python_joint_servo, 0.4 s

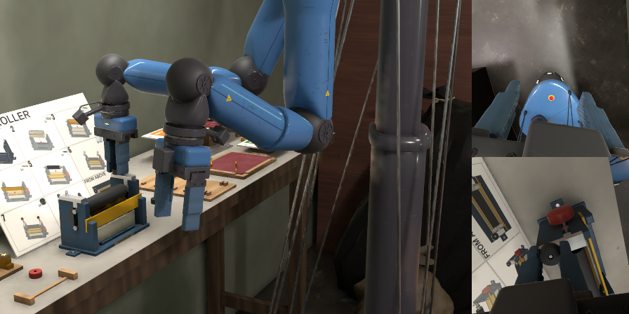R joints -26 20 83 0 -103 149, 508 -5 134, 0 0 -100, -84 54 0, 24. L joints 51 -8 128 1 -112 -6, 277 458 196, 10 10 -99, 70 -71 0, 72. Torso joints 828. Camera 38 1598 624, 12 -96 -27, -99 -12 0
right.servo_j([-0.456, 0.350, 1.442, 0.002, -1.792, 2.602])
right.gripper.move(0.024)
left.servo_j([0.899, -0.134, 2.236, 0.016, -1.960, -0.112])
left.gripper.move(0.072)
torso.move(0.828)

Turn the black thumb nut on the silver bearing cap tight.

right.servo_j([-0.456, 0.351, 1.439, 0.002, -1.790, 2.640])
right.gripper.move(0.036)
